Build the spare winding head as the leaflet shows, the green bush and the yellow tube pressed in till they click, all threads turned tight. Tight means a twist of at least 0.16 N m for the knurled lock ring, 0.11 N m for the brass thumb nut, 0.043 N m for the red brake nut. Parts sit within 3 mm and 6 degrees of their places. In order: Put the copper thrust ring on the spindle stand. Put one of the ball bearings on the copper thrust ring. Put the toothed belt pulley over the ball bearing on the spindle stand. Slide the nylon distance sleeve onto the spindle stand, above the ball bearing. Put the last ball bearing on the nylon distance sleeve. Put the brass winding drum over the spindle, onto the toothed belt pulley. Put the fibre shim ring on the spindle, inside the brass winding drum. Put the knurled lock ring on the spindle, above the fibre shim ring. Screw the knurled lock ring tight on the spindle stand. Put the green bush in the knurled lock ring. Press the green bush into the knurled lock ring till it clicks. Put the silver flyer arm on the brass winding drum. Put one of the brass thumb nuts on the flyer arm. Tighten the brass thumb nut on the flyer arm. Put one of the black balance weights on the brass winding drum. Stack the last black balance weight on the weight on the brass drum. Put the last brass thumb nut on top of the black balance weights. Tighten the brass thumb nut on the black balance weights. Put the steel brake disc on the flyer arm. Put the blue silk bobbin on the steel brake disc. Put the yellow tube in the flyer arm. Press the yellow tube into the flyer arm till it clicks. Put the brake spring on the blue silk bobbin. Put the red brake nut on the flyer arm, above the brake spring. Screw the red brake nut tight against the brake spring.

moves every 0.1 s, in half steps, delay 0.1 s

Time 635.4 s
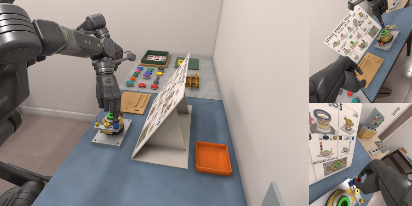C530 R467602407500600500528500404003t516535624i516560625m507545562r490543556l478541551e424528366 L451594496500600501419500558007t515469624i515437625m507457574r490460566l479461559e382577561

R498498498500534500500t500503499i500497499
R498498498500514500500t500499500i500501500
R498498498500504500500t500499500i500501500
Rt500498500i500502500
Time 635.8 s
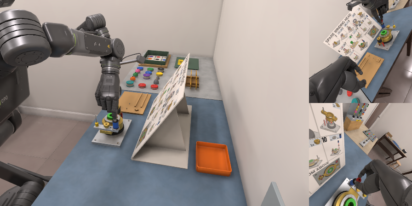C530 R467602407500600500501500400004t516534624i516561625m507545562r490543556l478541551e426531370 L451594496500600501419500558007t515469624i515437625m507457574r490460566l479461559e382577561

hold
hold
Rt500497500m500499503r500498502l500499501
Rm500499506r500499504l500499503
Rt499498500i499501501r500497504l501498506
